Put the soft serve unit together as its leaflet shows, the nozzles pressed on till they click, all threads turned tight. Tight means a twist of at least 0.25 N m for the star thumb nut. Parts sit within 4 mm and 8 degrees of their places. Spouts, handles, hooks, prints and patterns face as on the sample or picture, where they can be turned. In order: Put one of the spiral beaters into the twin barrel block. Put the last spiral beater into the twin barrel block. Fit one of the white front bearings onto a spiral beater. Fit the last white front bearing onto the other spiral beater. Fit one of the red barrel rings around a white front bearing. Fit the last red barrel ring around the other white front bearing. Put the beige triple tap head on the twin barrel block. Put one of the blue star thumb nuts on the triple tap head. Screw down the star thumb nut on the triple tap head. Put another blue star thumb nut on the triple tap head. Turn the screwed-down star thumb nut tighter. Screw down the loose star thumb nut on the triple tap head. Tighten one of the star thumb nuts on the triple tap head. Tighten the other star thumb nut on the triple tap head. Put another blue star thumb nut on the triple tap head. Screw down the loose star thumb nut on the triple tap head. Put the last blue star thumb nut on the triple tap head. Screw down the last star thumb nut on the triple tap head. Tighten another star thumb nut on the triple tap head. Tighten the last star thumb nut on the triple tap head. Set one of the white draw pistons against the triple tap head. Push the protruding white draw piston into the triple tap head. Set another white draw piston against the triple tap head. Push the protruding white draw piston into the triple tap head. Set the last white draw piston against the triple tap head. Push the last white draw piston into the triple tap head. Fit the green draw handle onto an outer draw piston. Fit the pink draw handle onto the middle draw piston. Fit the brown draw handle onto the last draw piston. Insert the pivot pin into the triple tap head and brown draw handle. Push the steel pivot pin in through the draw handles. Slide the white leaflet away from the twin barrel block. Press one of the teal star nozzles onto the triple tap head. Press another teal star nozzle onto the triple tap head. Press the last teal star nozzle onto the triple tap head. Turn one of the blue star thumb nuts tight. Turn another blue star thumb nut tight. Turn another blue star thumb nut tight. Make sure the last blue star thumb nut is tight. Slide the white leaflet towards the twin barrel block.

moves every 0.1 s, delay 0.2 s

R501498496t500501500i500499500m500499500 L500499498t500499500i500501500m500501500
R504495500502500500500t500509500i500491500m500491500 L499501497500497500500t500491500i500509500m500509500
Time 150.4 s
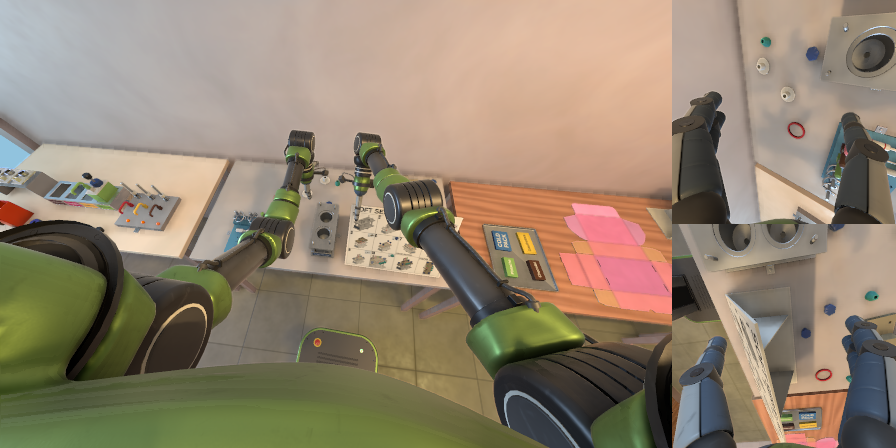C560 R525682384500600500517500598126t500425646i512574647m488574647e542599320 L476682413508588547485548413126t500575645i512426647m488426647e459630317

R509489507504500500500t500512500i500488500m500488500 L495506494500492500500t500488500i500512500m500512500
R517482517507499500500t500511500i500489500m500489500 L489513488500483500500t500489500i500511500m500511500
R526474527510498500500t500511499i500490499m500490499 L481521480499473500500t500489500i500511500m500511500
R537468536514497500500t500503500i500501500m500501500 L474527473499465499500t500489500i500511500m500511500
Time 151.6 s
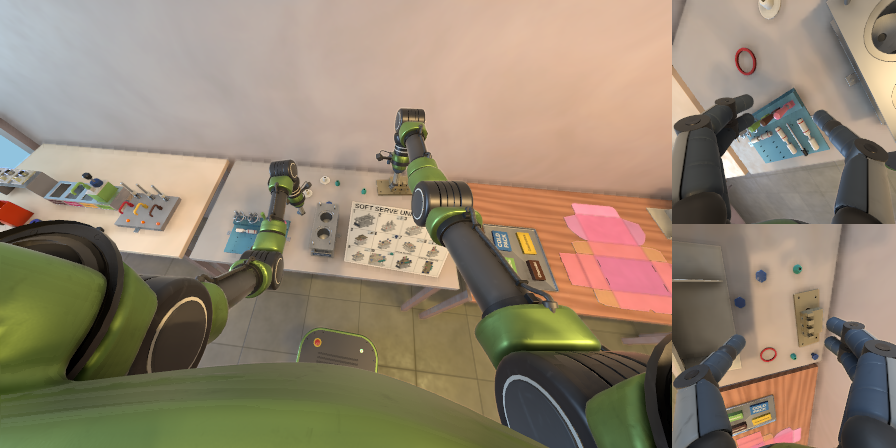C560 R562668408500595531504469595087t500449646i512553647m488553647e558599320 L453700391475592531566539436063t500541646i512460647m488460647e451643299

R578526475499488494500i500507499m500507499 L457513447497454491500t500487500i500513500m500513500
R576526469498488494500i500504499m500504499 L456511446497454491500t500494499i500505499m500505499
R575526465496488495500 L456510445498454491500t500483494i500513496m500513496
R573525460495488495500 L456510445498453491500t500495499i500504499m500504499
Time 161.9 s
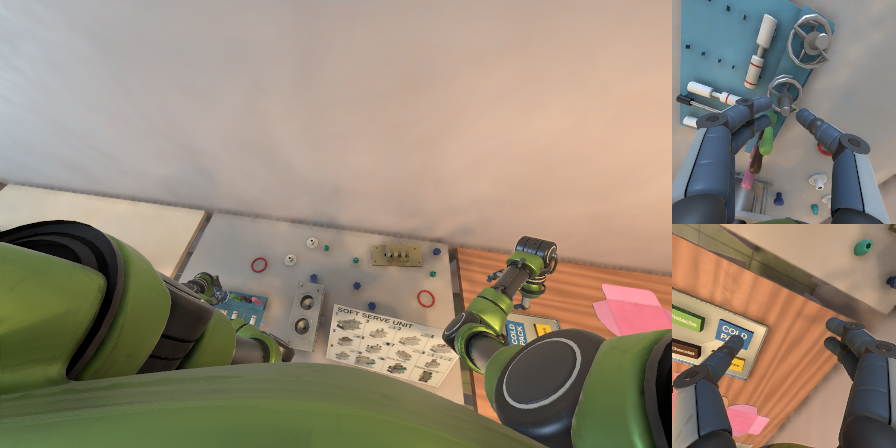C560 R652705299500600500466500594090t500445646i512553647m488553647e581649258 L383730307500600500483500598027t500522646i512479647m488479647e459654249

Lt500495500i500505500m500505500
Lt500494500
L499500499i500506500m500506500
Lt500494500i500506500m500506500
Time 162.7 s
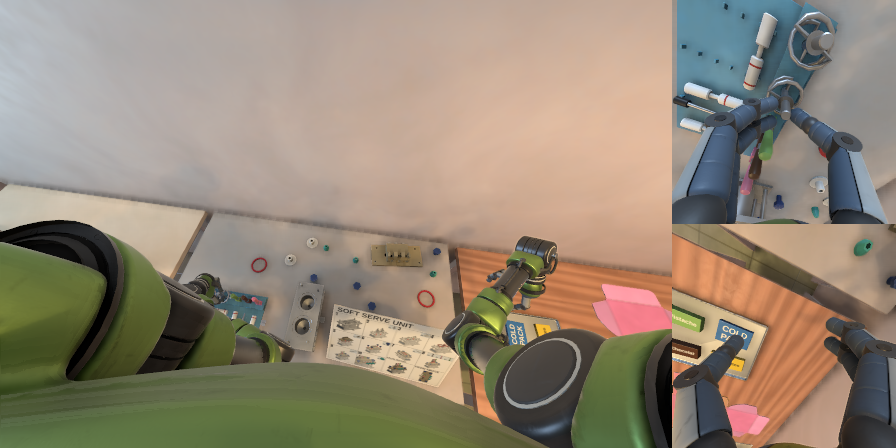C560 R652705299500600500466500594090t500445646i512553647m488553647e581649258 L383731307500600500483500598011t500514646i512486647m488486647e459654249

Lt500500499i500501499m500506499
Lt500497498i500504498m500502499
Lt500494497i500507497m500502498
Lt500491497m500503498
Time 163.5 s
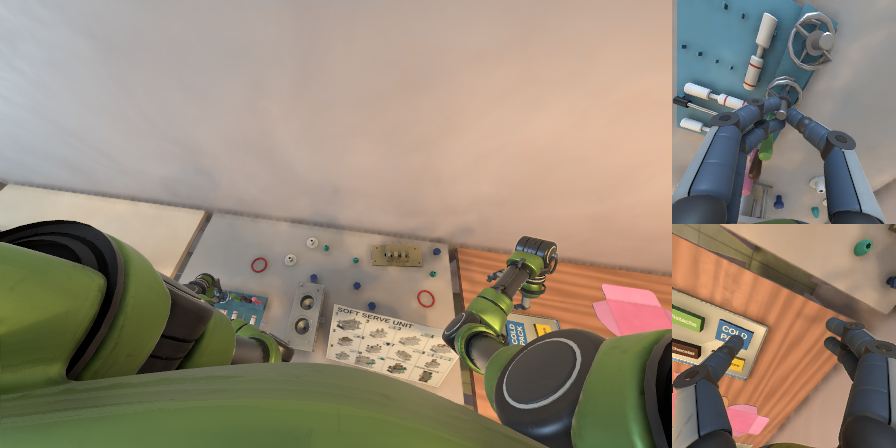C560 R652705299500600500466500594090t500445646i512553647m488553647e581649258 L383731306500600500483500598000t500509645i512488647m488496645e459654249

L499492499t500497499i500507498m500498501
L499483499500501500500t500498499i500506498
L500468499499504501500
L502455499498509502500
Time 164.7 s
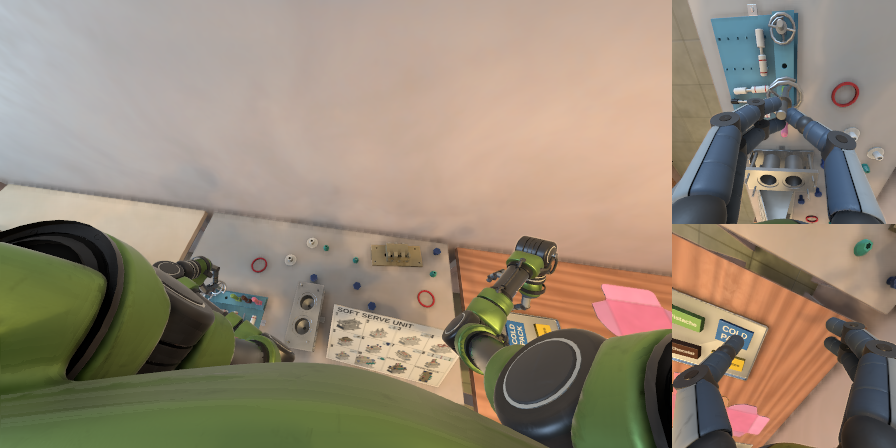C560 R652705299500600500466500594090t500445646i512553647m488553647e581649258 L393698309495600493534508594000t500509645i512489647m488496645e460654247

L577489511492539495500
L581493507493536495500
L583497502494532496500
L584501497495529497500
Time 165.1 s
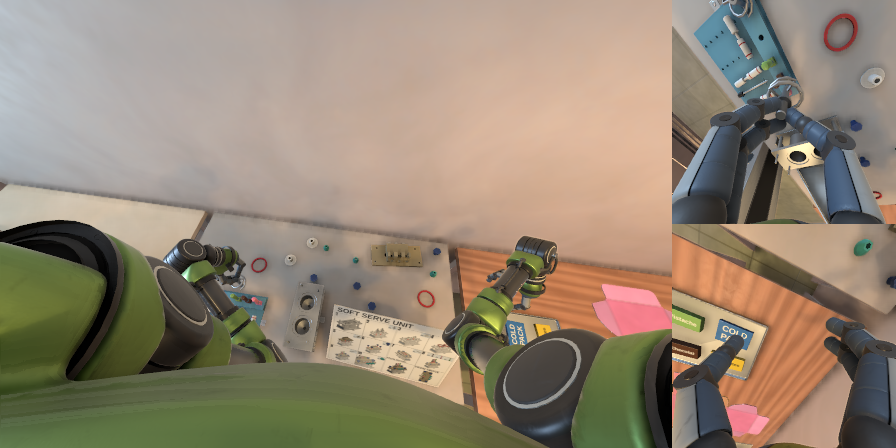C560 R652705299500600500466500594090t500445646i512553647m488553647e581649258 L415693312494599485571515568000t500509645i512489647m488496645e458654243

L583505489497525497500
L582509483500522497500
L579515475503519496500
L574520469505517496500
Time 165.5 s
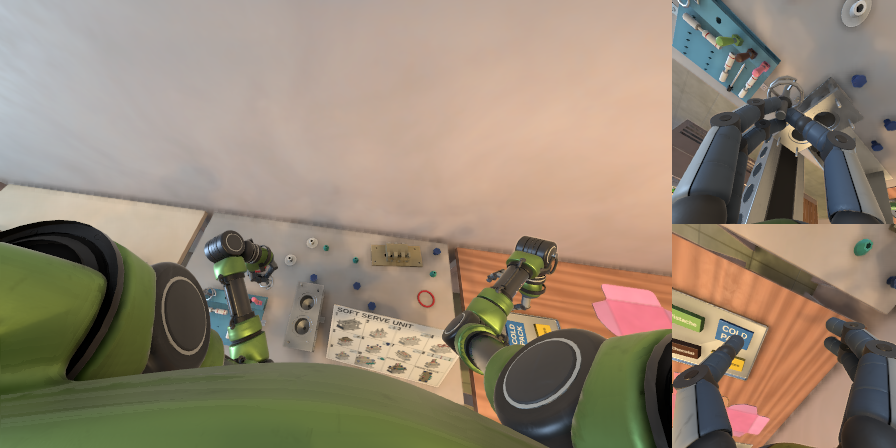C560 R652705299500600500466500594090t500445646i512553647m488553647e581649258 L441693311491598482589516542000t500509645i512489647m488496645e455652234

L565526464509515496500
L554530463511513495500
L537529470511509495500
L521524480510506496500
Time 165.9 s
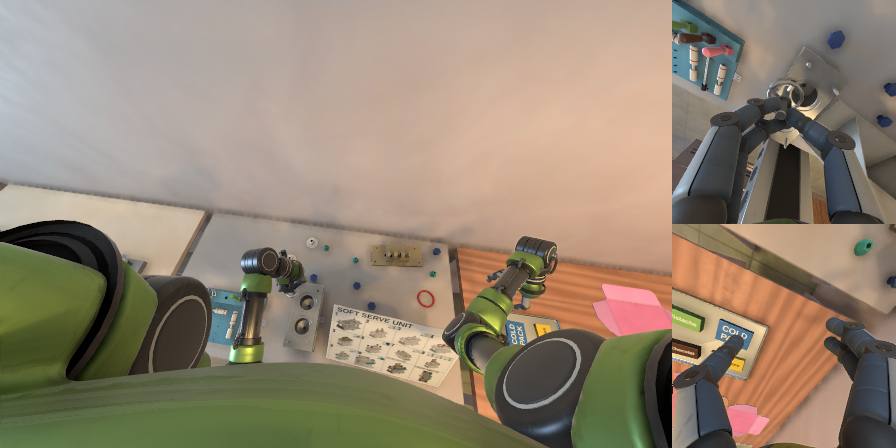C560 R651705299500600500466500594090t500445646i512553647m488553647e581649258 L464699302490599490596512525000t500509645i512489647m488496645e446648219

L509517489507503497500
L504510494504502498500
hold
hold
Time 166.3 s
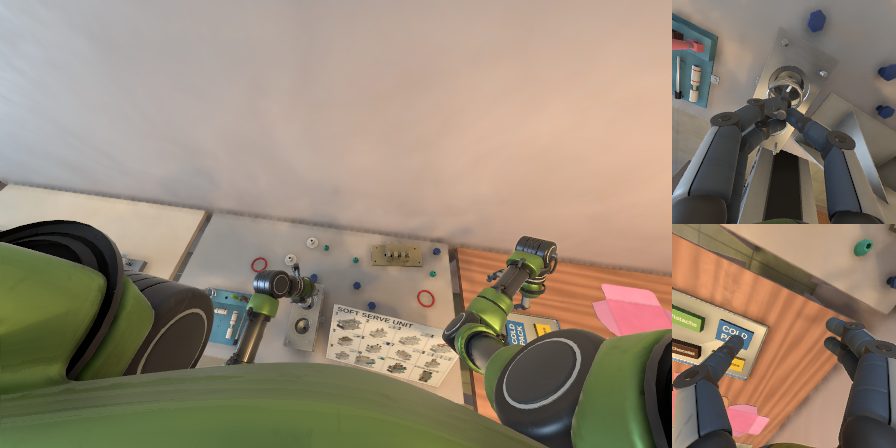C559 R652705299500600500466500594090t500445646i512553647m488553647e581649258 L472707297494600501598506519000t500509645i512489647m488496645e436643210

hold
Lt500495498i500509496
hold
hold
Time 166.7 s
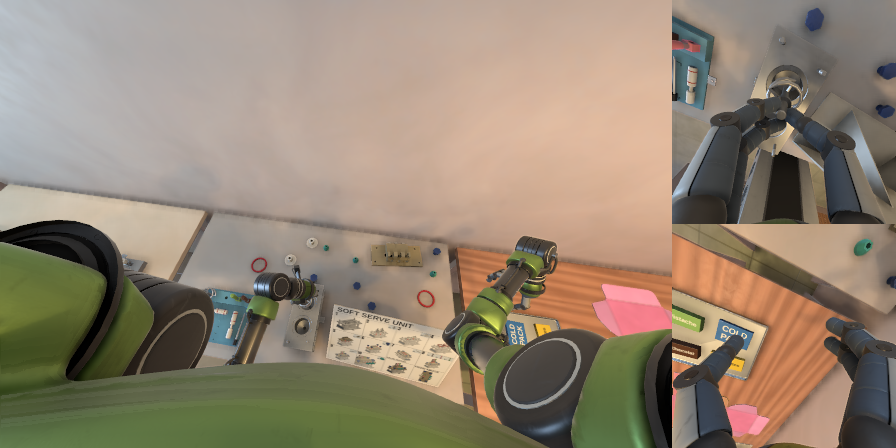C559 R652705299500600500466500594090t500445646i512553647m488553647e581649258 L472708296494600501598505518000t500509645i512489647m488496645e435642209

hold
L499500500500498500500
L500500501500495500500
L501500502499492501500
L501500502499490501500
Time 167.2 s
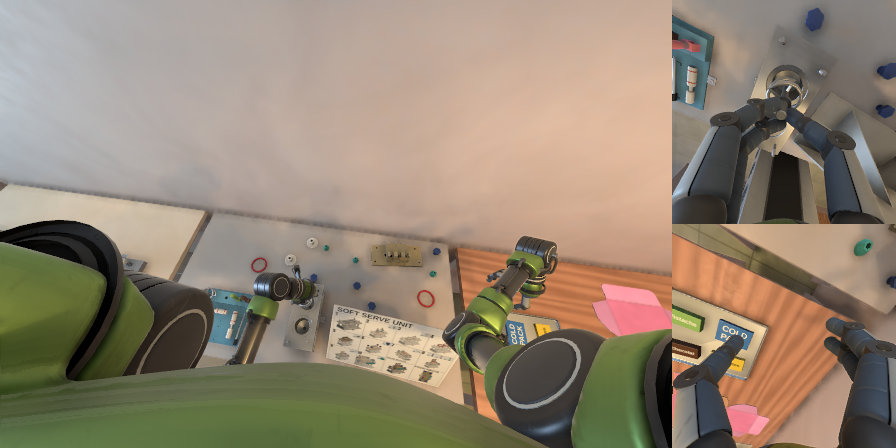C559 R652705299500600500466500594090t500445646i512553647m488553647e581649258 L472708296494600501598505519000t500509645i512489647m488496645e435642209

L501503501499492501500
L500507500
L500513499500497500500
L500519499
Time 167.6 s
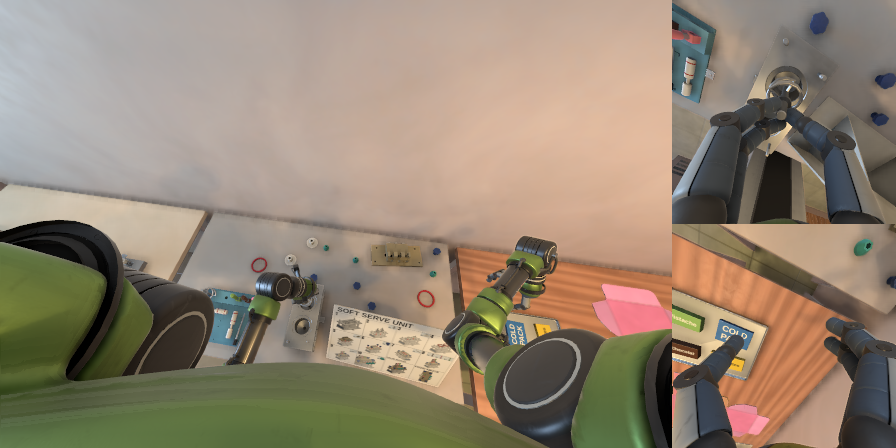C559 R652705299500600500466500594090t500445646i512553647m488553647e581649258 L472708297493600500596506528000t500509645i512489647m488496645e434642210

L499524499
L499528500
L499531500
L499532499
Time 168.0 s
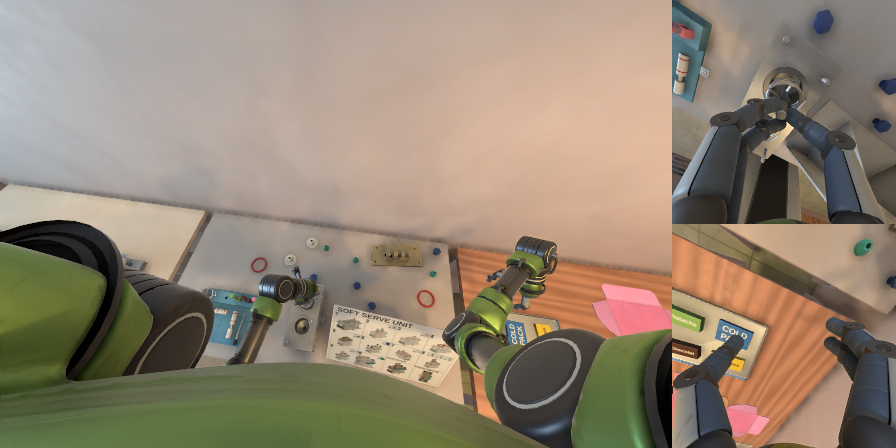C559 R652705299500600500466500594090t500445646i512553647m488553647e581649258 L473713297493600499595507530000t500509645i512489647m488496645e433643211

L499531499t500496499m500499500
L499529499t500496498
L499524499t500495498m500500499
L499517499t500496498i500508497m500499500
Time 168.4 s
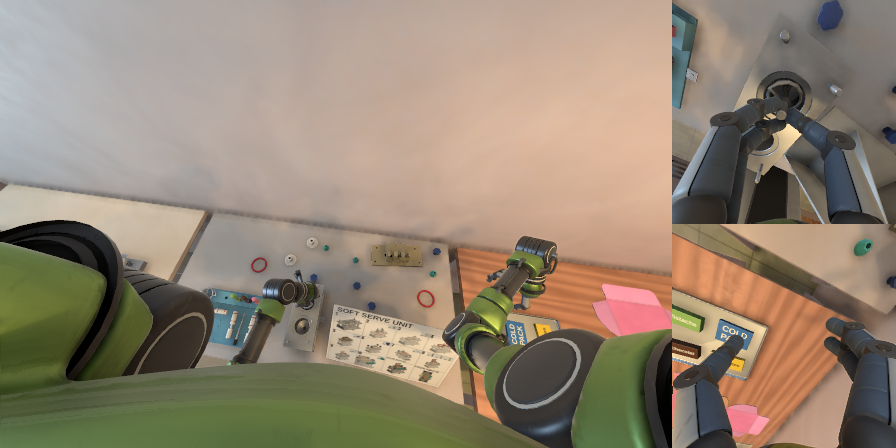C559 R652705299500600500466500594090t500445646i512553647m488553647e581649258 L473723297493600499595507530000t500509645i512489647m488496645e434644213

hold
L499504499t500498499i500506497m500498501
Li500506498
hold
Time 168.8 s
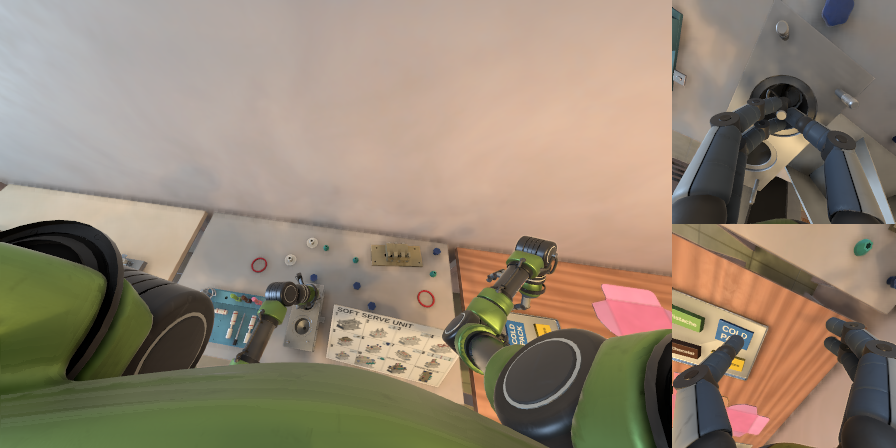C559 R652705299500600500466500594090t500445646i512553647m488553647e581649258 L472730297493600499595507530000t500509645i512489647m488496644e435645214

hold
Li500505498
Lt500499500i500502499
Lt500501500i500499500
Lt500502500i500498500m500498500
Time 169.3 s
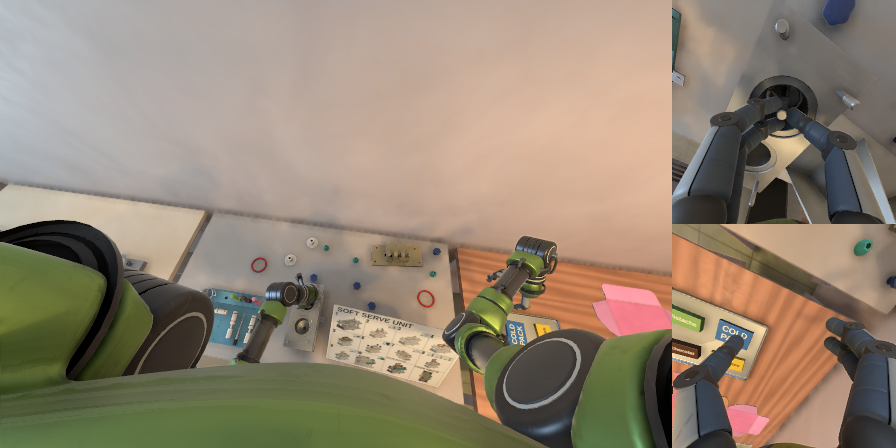C559 R652705299500600500466500594090t500445646i512553647m488553647e581649258 L472730297493600499595507530001t500510646i512489647m488494645e435645214

Lt500504500i500497500m500496500
Lt500505500i500496500m500495500
Lt500509500i500492500m500489501
Li500494499m500490501
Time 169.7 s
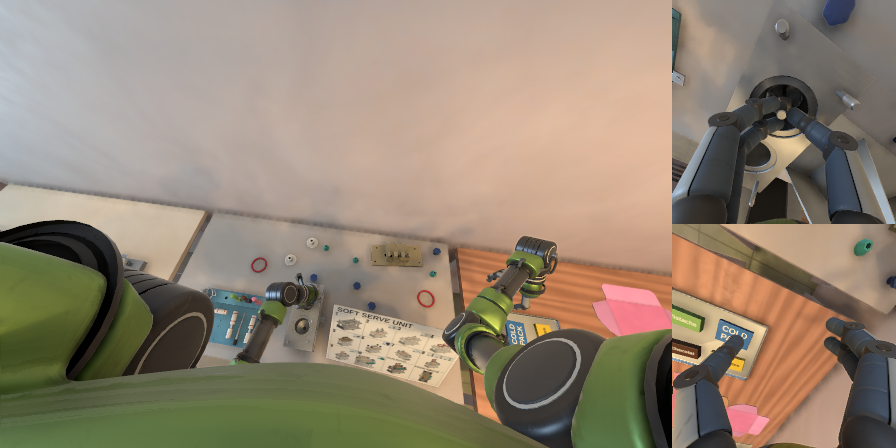C559 R652705299500600500466500594090t500445646i512553647m488553647e581649258 L472730297493600499595507530005t500512646i512487647m488493645e435645214

Lm500491501
hold
hold
hold
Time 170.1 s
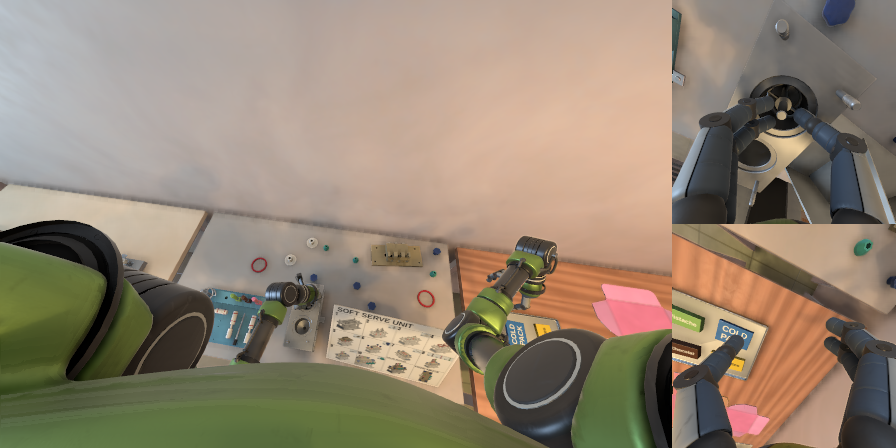C559 R652705299500600500466500594090t500445646i512553647m488553647e581649258 L472730297493600499595507530022t500520646i512480647m488483646e435645214

hold
hold
hold
hold
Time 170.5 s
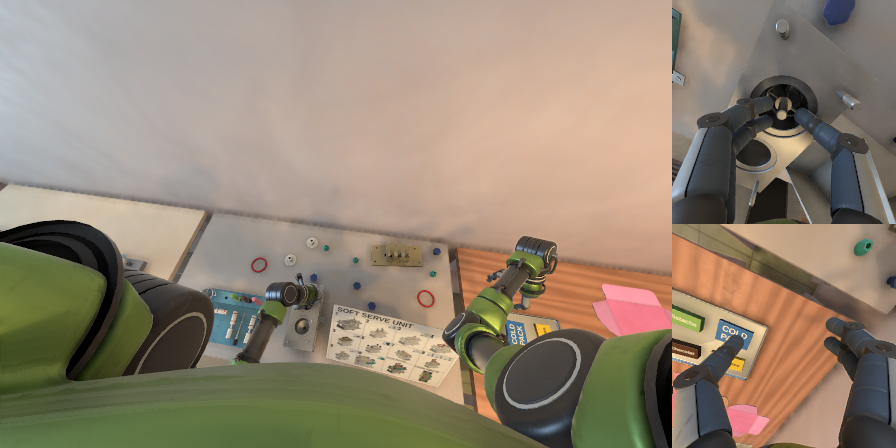C559 R652705299500600500466500594090t500445646i512553647m488553647e581649258 L472730297493600499595507530023t500521646i512480646m488480646e435645214

L500492499
L499483500499500500500t500502500i500499500m500498500
L494475503496499502500
L485472507491496503500
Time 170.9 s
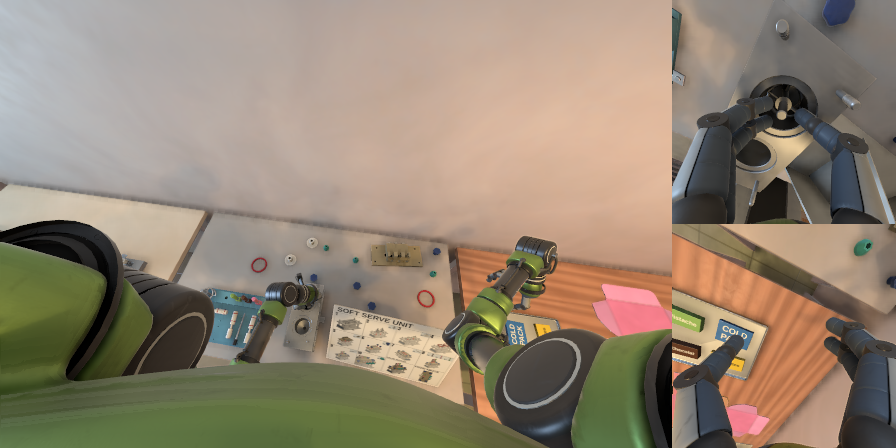C559 R652705299500600500466500594090t500445646i512553647m488553647e581649258 L472730297493600499595507530024t500521646i512480646m488480646e435645214

L467476516488492506500
L448482523486488507500
L431490528487485508500
L420495529490482508500
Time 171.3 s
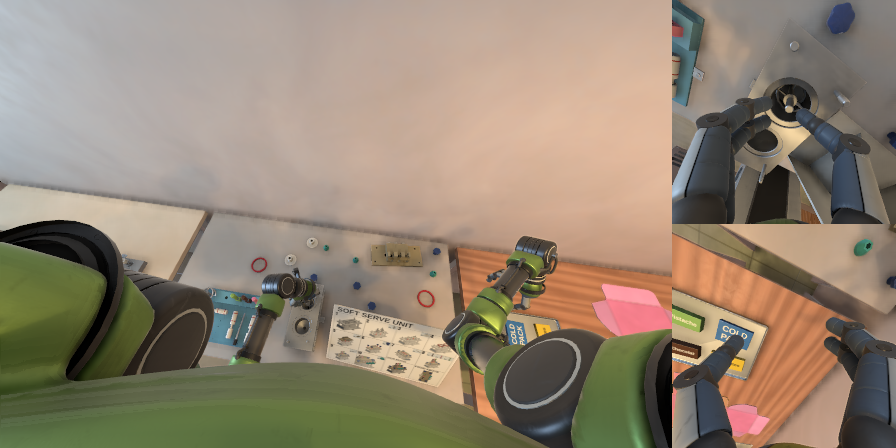C559 R652705299500600500466500594090t500445646i512553647m488553647e581649258 L469722299491599492594511533027t500522646i512479646m488479646e439646216

L414498526495479507500
L411499522499476506500
L409499516504473505500
L408499511507470505500
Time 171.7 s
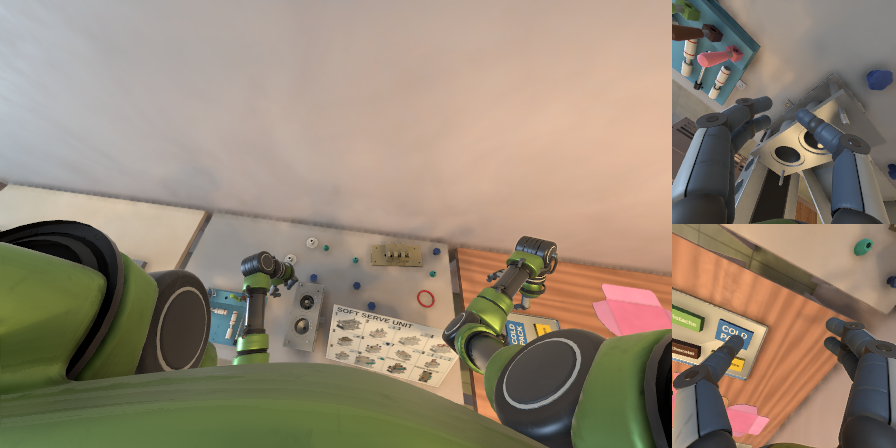C560 R651705299500600500466500594090t500445646i512553647m488553647e581649258 L446719308486597478585523547027t500522646i512479646m488479646e452651227

L408498504509468504500
L408498500511466503500
L407498495512465501500
L407499492512464501500
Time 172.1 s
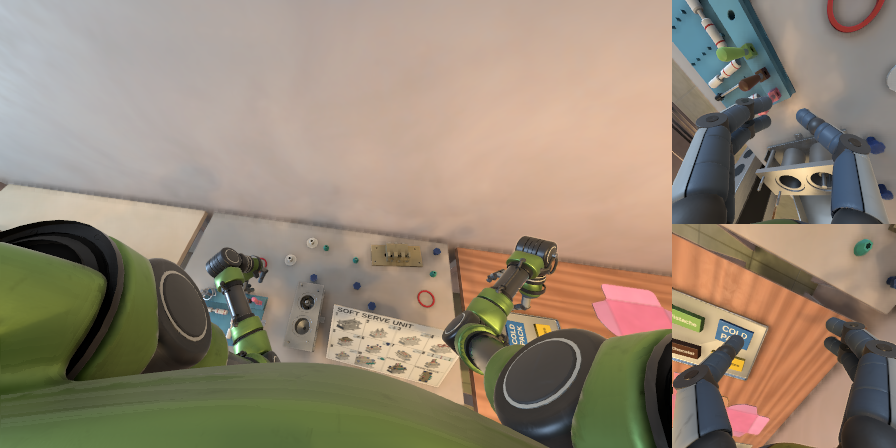C560 R652705299500600500466500594090t500445646i512553647m488553647e581649258 L418719313489597480565522573027t500522646i512479646m488479646e458653239

L407502490511463501500
L410505488510461500500
L420508489509461500500
L435509491509463499500
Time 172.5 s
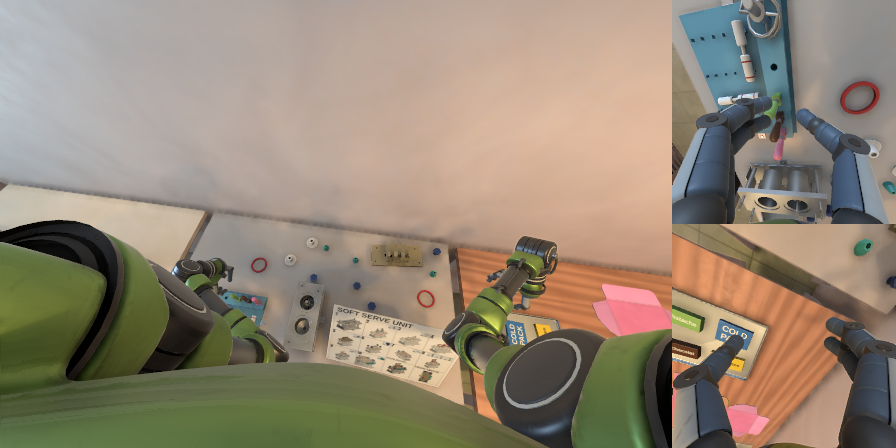C560 R652705299500600500466500594090t500445646i512553647m488553647e581649258 L389719312496599489532512594027t500522646i512479646m488479646e454655250

L457509494507472500500
L477508497505481500500
L491505499503489500500
L497503499
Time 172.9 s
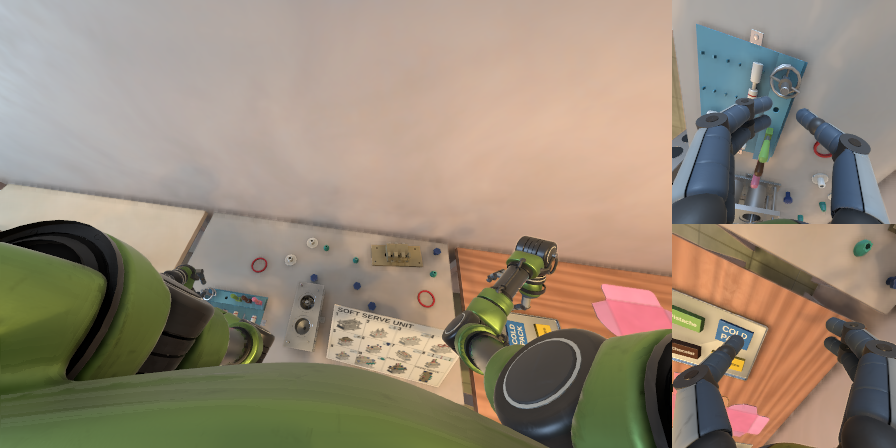C560 R652705299500600500466500594090t500445646i512553647m488553647e582649258 L367721310500600498492502600027t500522646i512479646m488479646e446655256

hold
hold
hold
hold
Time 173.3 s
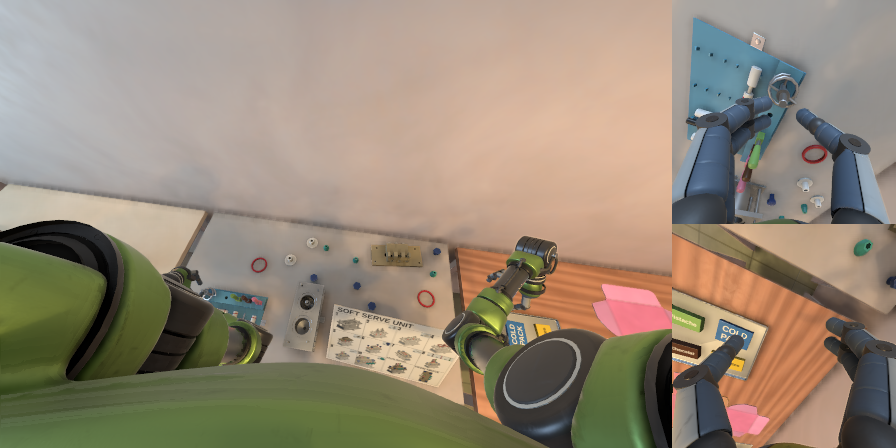C560 R652705299500600500466500594090t500445646i512553647m488553647e581649258 L365723310500600500483500599027t500522646i512479646m488479646e445655256

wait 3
L501504498500499500500
L502509498
L502515498
L501518498
L500518498
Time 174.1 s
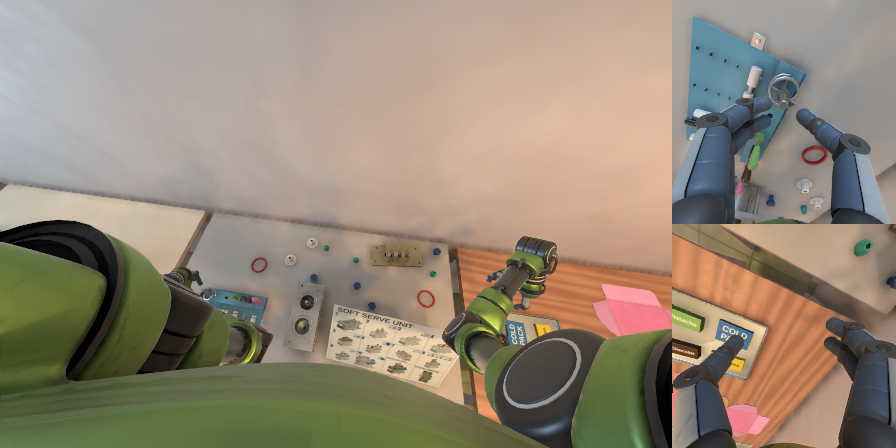C560 R652705299500600500466500594090t500445646i512553647m488553647e581649258 L365724310500600500482500598027t500522646i512479646m488479646e445655256

L500515499
L500510499
hold
hold
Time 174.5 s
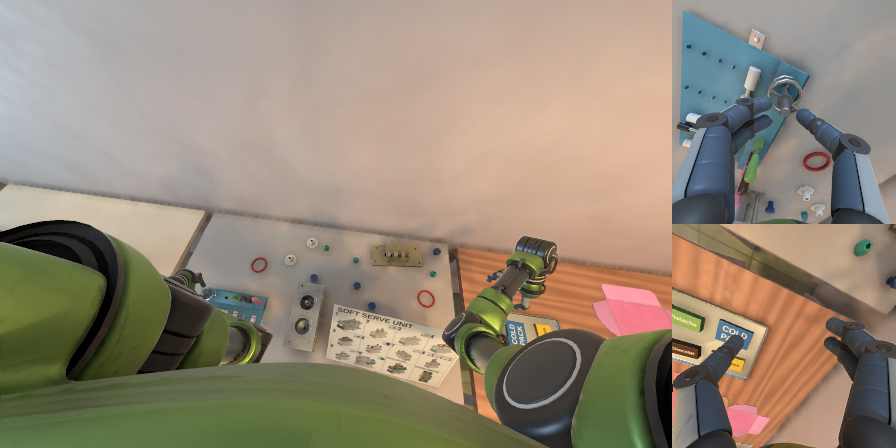C560 R652705299500600500466500594090t500445646i512553647m488553647e581649258 L365729310500600500482500598027t500522646i512479646m488479646e445655257

Lt500495500i500504500m500504500
Li500505500
Lt500494500m500504500
Lt500494500i500505500m500505500
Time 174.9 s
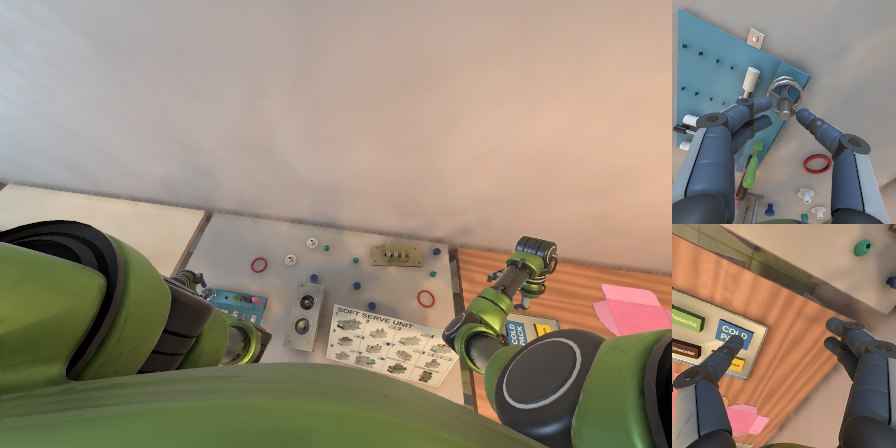C560 R652705299500600500466500594090t500445646i512553647m488553647e581649258 L365731310500600500482500598026t500522646i512479646m488479646e444655257

Lt500494500i500505500
Lt500494500i500505500m500504500
Lt500494500i500505500m500505500
Lt500494500i500505500
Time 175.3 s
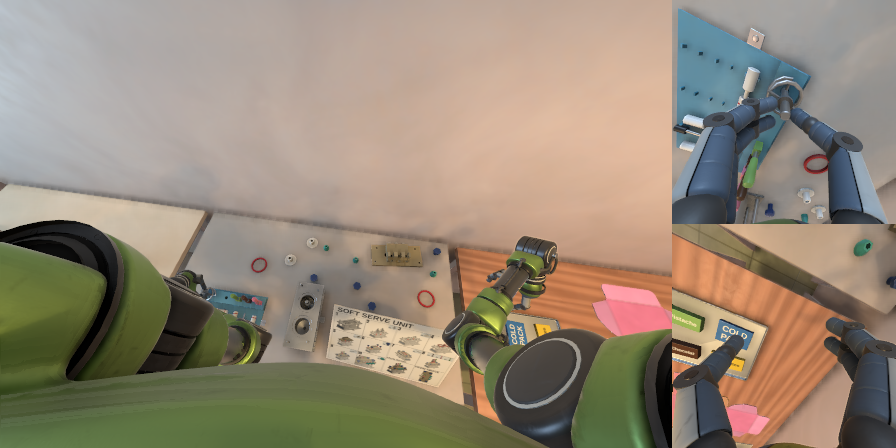C560 R652705299500600500466500594090t500445646i512553647m488553647e581649258 L365731310500600500482500598013t500514646i512485647m488484646e444655257

Lt500499500i500502500m500505500
Li500500499m500505500
Li500500499m500505500
Lm500505500
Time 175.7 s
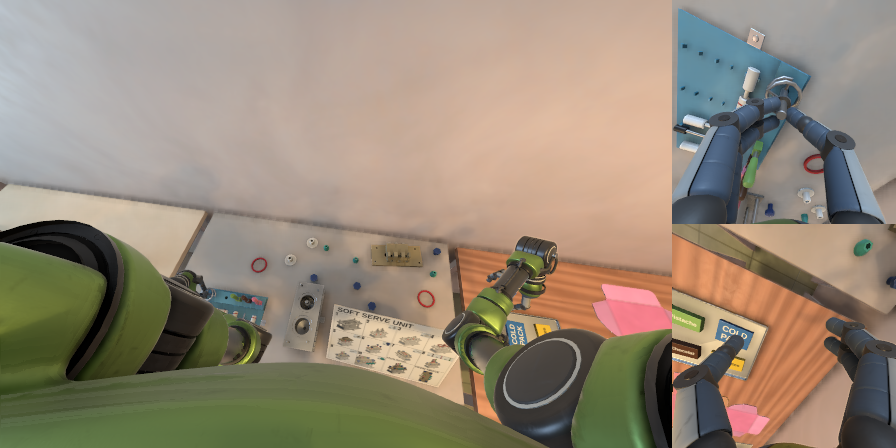C560 R652705299500600500466500594090t500445646i512553647m488553647e581649258 L365731310500600500482500598004t500510646i512488647m488489646e444655257

Lt500497499i500502500m500500499
Lt500495498i500504499m500501499
hold
hold
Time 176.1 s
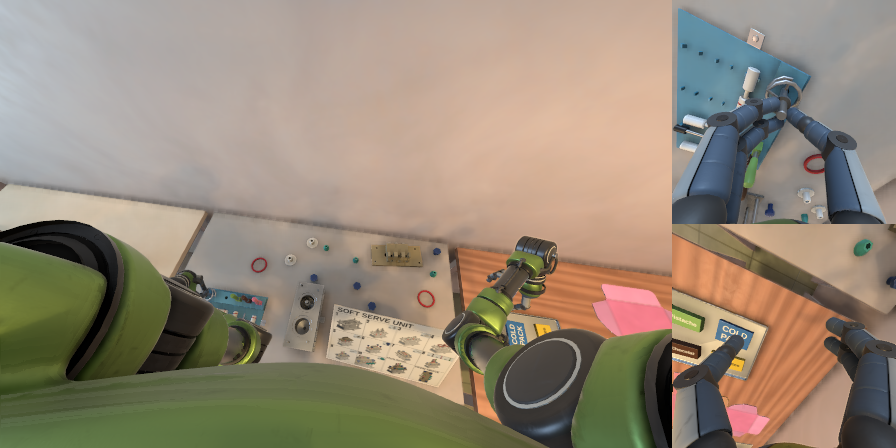C560 R652705299500600500466500594090t500445646i512553647m488553647e581649258 L365731310500600500482500598003t500511646i512487647m488494646e444655257

hold
Li500504498
hold
hold
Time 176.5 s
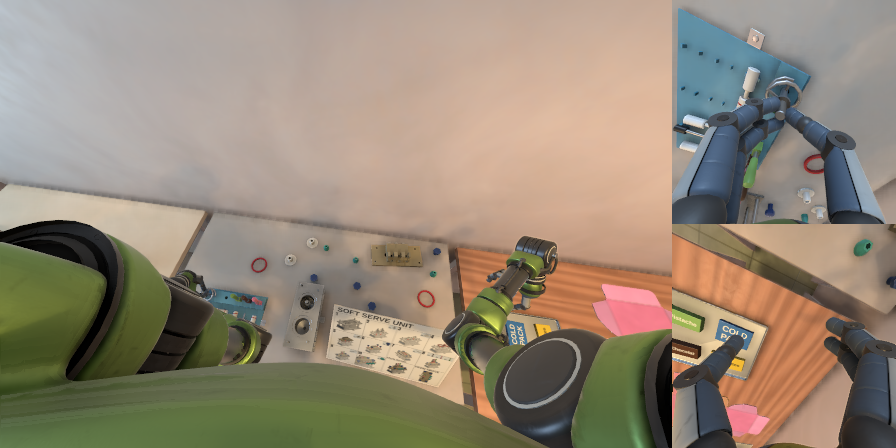C560 R652705299500600500466500594090t500445646i512553647m488553647e581649258 L365731310500600500482500598001t500509645i512488647m488494646e444655257

L500492499
L500484499500501500500
L501475498499505501500
L504468497497511502500i500505499
